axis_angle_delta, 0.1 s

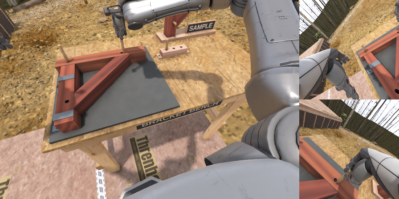R 765 -153 175, 14 2 -99, 98 9 14, 5, tips 16 37 134, 25 56 136, 6 60 135, -11 53 131. L 612 236 256, 0 0 -100, -100 0 0, 104, tips 9 10 133, 25 -112 135, 7 -113 135, -11 -113 131. Base. Head -23 52. Camera 126 -29 482, 57 -25 -79, -40 -92 0

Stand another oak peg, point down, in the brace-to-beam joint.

right position: 0.1 1.1 -0.6; rotation: 0.62 -0.79 -0.04 0.2; gripper: 0.0; thumb: 0.0 1.2 -0.4; index: -0.2 -0.7 -0.3; middle: 0.1 -0.4 -0.1; ring: 0.0 0.1 0.0
left position: 0.0 0.0 0.0; rotation: -0.99 0.02 -0.13 0.1
base: 0.0 0.0 0.0
head: 0.1 0.0
